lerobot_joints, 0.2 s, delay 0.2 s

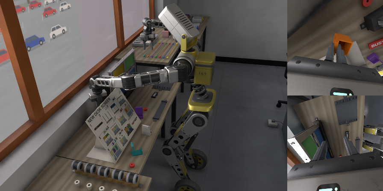R joints 116 60 -96 100 -74 104 -49, 419 -300 349, 0 0 -100, -100 -1 0, 52. L joints 86 33 -102 54 -85 77 156, 580 287 116, 0 1 -100, -71 -71 -1, 9. Torso joints 376. Base. Camera -236 1588 1055, 31 -81 -50, -94 -33 -4
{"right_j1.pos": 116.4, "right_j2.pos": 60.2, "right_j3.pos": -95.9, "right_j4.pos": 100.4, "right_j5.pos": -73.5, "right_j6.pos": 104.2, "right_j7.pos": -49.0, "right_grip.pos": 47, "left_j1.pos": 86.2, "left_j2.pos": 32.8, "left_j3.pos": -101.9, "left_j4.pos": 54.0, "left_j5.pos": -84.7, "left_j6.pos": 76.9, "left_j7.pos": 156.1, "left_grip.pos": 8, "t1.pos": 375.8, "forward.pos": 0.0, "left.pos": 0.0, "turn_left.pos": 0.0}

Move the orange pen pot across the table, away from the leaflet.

{"right_j1.pos": 116.3, "right_j2.pos": 60.2, "right_j3.pos": -95.9, "right_j4.pos": 100.4, "right_j5.pos": -73.5, "right_j6.pos": 104.2, "right_j7.pos": -49.0, "right_grip.pos": 47, "left_j1.pos": 92.5, "left_j2.pos": 33.9, "left_j3.pos": -100.4, "left_j4.pos": 57.5, "left_j5.pos": -83.5, "left_j6.pos": 83.5, "left_j7.pos": 158.0, "left_grip.pos": 5, "t1.pos": 375.8, "forward.pos": -0.1, "left.pos": 0.0, "turn_left.pos": 0.0}
